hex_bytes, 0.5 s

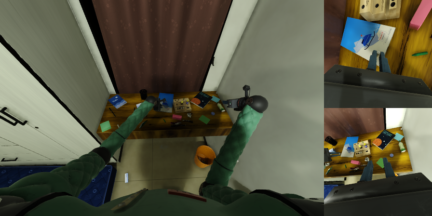R 429 554 530, -11 68 73, 99 0 15, 29. L -10 825 730, 36 81 46, 2 48 -88, 9. Base. Camera 912, 0 76 65, 100 0 0

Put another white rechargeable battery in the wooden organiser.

7FC80B802800800800BB8C247A896071EA4D448FF0800800800
